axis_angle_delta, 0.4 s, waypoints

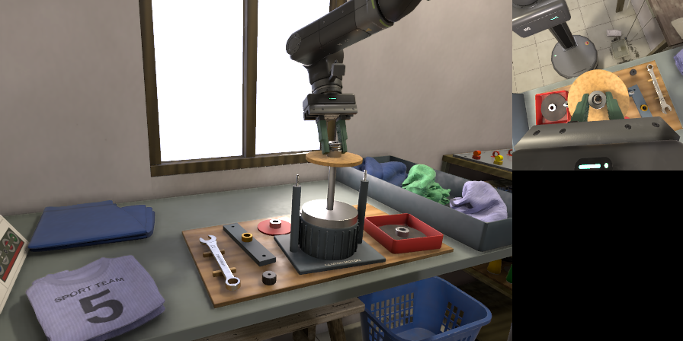R 568 110 260, -45 14 -88, 30 95 0, 30. Base. Camera -19 618 423, 85 -45 -28, -47 -88 2

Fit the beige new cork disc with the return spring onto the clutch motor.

position: 0.0 -0.1 -6.2; rotation: -0.05 -0.77 0.63 0.1; gripper: 0.0
base: 0.0 0.0 0.0
